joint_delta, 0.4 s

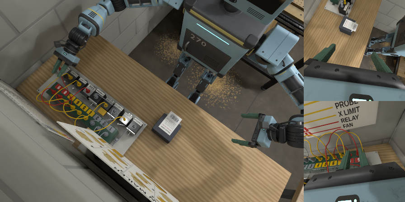R joints 56 62 -40 81 -124 30 13, 653 -508 202, 91 3 -42, 4 -100 2, 25. L joints 71 74 -31 110 -62 93 140, 385 327 339, 10 -58 -81, -99 -16 -1, 110. Torso joints 501. Base. Camera 775 92 1140, -30 -14 -94, -60 79 7

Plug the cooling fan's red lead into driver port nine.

R404699527701638451505540 L499500499499499500499500 B500500500
